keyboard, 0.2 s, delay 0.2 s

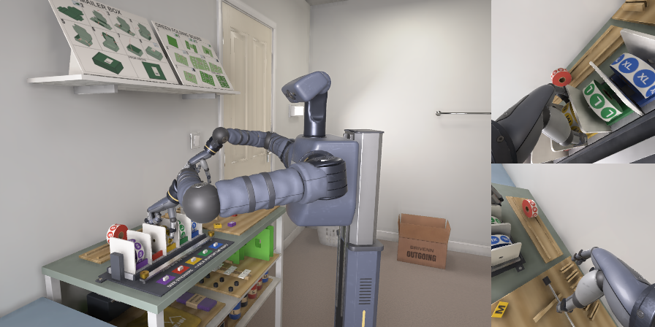R -212 299 1396, 0 100 0, -100 0 -1, 90, tips 15 -6 124, 24 99 126, 7 99 125, -10 40 66, -21 39 59. L -290 413 1076, -8 98 -15, 89 0 -45, 71, tips 15 -3 125, 24 -90 125, 6 -89 125, -10 -43 56, -22 -41 51. Base. Camera 492, 0 16 99, 100 0 0

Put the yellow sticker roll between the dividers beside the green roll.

L> x1 thumb 1 12 0 index 0 -7 0 middle 0 -6 0
